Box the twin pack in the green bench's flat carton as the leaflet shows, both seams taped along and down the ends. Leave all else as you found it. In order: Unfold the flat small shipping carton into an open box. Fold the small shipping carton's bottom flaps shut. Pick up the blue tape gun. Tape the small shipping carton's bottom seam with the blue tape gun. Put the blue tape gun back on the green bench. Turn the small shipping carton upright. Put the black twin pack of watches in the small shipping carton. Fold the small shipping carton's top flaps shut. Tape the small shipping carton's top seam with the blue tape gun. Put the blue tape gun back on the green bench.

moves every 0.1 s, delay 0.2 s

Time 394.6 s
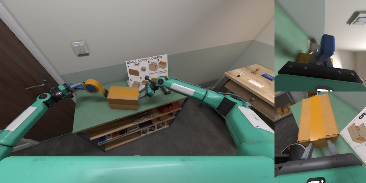C548 R504645364430571503504500600050e616596303 L396623373566512575519402499022e353610238 E500548

L505509499
L504512499
L504511498
L504506498
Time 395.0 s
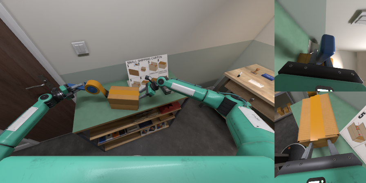C548 R505645364430571503504500600050e616596303 L397626373565513575520402499022e354611238 E500548

hold
hold
L507492499500501501500
L510486499500501505500
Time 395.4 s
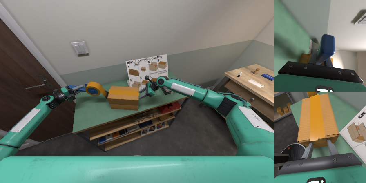C548 R505645364430571503504500600050e616596303 L397629373565513575520402499022e355614238 E500548

L513479500500501509500
L516476500500501512500
L517474499500501514500
L518473498500501514500
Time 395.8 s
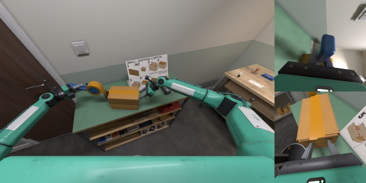C548 R505645364430571503504500600050e616596303 L399625373564519575531405499022e351607239 E500548

L519474498500501514500
L521476498500501514500
L522477498500501514500
L523478498500501514500
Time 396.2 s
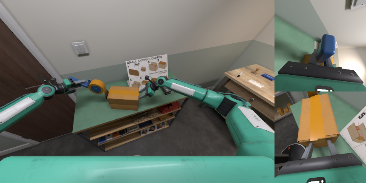C548 R505645364430571503504500600050e616596303 L406615373557534575553415498022e342585244 E500548

L523480498500500514500
L523482498501500513500
L519485498501500510500
L515489498501500506500
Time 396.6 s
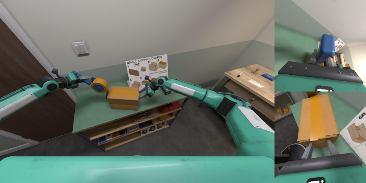C548 R504645364430571503504500600050e616596303 L414607372548547574573431497022e341578250 E500548

L509493498
L504496498500500498500
hold
hold
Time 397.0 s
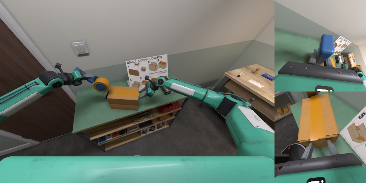C548 R505645364430571503504500600050e616596303 L419603372540552575582442496022e343581255 E500548

R513499498499501500500 L490496499
R524499498497503501500 L477492499500500495500
R523499498488511502500 L464481499500500493500
R514499497479519503500 L457471500499499490500
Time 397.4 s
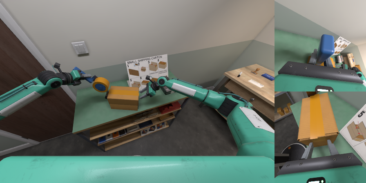C548 R508645363430571503505501600050e617595302 L417603372541552575580441497022e343580254 E500548

R509499498476526499500 L449472507493493487500
R507500499475529495500e503485505 L446484514486487483500
R507500500475530493500 L452507520480482480500
R507501500476531493500 L463531522476479478500
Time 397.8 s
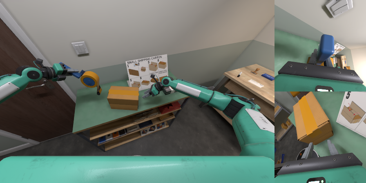C548 R514645363430572503535529589050e622595300 L397594375545551573570429507022e339571247 E500548

R507502500477532495500 L479548519473479478500
R507501499478533497500 L492556514471480478500
R506501498478533499500 L500559511471480478500e516525534
R504502498478533502500e500497502 L504559509471481478500e519524535
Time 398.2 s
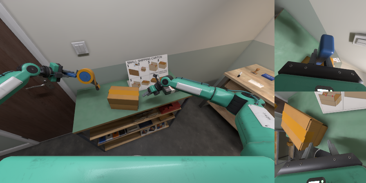C548 R517646363440580508574552542050e623588301 L383612385542566562533425557022e344580258 E500548

R501503499477533505500e500500500 L506559508470483478500
R499503499477532507460 L507559508469484478500
R498503499476531510460 L508557508468484479500
R498502499476529512460 L509555507469486481500
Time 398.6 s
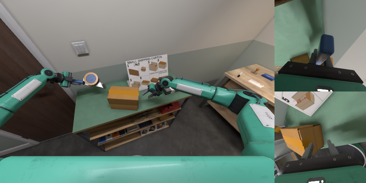C548 R517647363440580510579561492050e624587302 L384635389549575544498450587022e350587268 E500548

R497502498475527515500 L514551507474489484500
R496501498474525517500 L519546507480492488500
R496500498474522519500 L520535505490496493500
R496499498473520520500e498521489 L519523503
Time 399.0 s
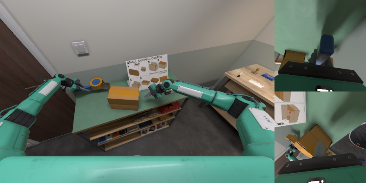C549 R515648363430570509552560440000e625592298 L388659392561576522473494596022e366598287 E500548

R496499497472517521500e496523489 L511515501501500499500
R495497498471515522500 L505511499
R496498498471512521500 L502505499
R497498499474509518500 L501500499
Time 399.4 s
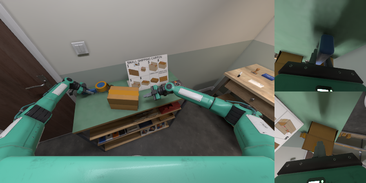C548 R513649363414550506515538409000e624600293 L394670394563575518471501596022e377602295 E500548

R497499499479506515500
R498499499485504511500
R499499499492502506500
R500499499498501502500
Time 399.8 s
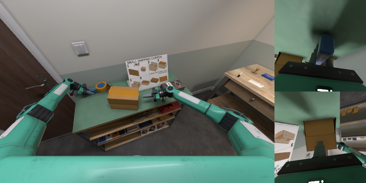C548 R511648363404529503498504400000e621611289 L394671395563575518471501596022e378603296 E500548

hold
hold
L501498498500500499500
hold
hold
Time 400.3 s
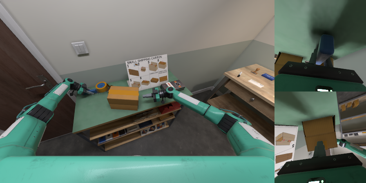C548 R511648363403526504496500400000e620613288 L394671395563575518471501596022e378603296 E500548

hold
L501499499501500500531
hold
L501499498
hold
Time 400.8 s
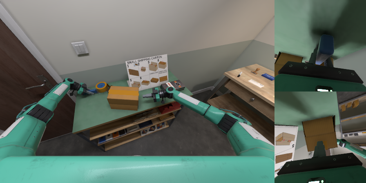C548 R511648363403526504496500400000e620613288 L394670395563575518471501596034e378603296 E500548

L500495498500500500500
L498484498
L499470495501500499500
L505458489501502495500
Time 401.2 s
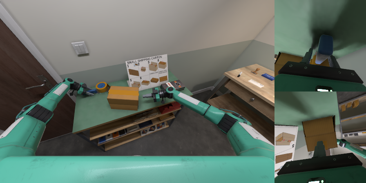C548 R511648363403526504496500400000e620613288 L394670395563576518471501596053e377603296 E500548

L516455480501506491500
L532459471502510485500
L546468464503512479460e489510479
L553477462504513477460
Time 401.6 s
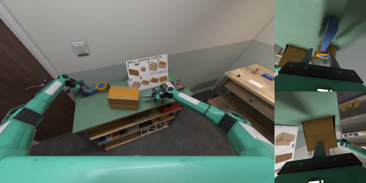C548 R511648363403526504496500400000e620613288 L396655390568571517475502597053e369600289 E500548

L554486464504513477460
L553498468503511478479
L547505473502509480500
L536506480502507485500
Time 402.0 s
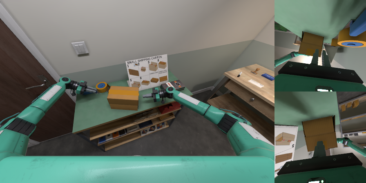C548 R511648363403526504496500400000e620613288 L417645375588547505493502600003e365606279 E500548

L523504487502504490500
L512502493501502495500
hold
hold
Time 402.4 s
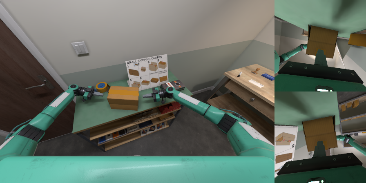C548 R511648363403526504496500400000e620613288 L432648366597526497503500600000e370616276 E500548

hold
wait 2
L502499498
L503499498
hold
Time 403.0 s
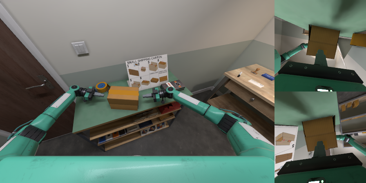C548 R511648363403526504496500400000e620613288 L433648366597525496504500600000e371617276 E500548

hold
hold
R496502497500502500500 L510503501500502500500
R491505495500504500500 L520506504500504501500
R489506494500504500500 L523506504500504501500
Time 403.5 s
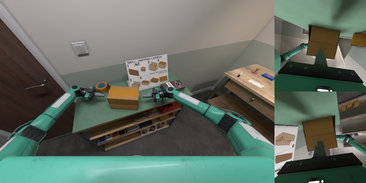C548 R511648363403526504496500400000e620613288 L433648366597525496504500600000e371617276 E500548

R490503496500503500500 L519505503500503501500
R489501498 L516502500
R489499499 L513500498
R493499500 L507499498
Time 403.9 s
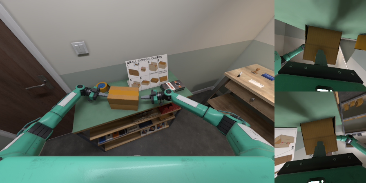C548 R507651361404526509491500400000e619615287 L441651367596526491509500600000e376618281 E500548

hold
hold
R498499499 L504499498
R496499499 L505499498
hold
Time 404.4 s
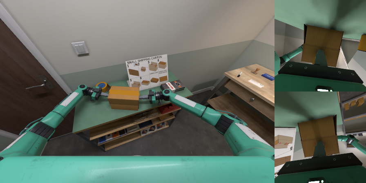C548 R504651362404526509491500400000e617615288 L445651367596526491509500600000e378619281 E500548

hold
R494491499501500509500 L506491498499501491500
R493482499504500516500 L507482498501501483500e512508504
R494478499514498516500 L508478498512502481500
R494476499526498513500 L507477498524502484500
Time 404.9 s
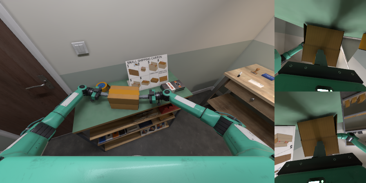C548 R504649362402518509491500400000e617617287 L445648367598518491510500600000e378620281 E500548

R493483499535498507500e481519493 L506483498534501489500
R493491500540498501500e483513498 L505491498539500493500
R494496502543498498500e483511500 L504496499542500495500
R494498502543499497500e483512499 L504499499543500497500
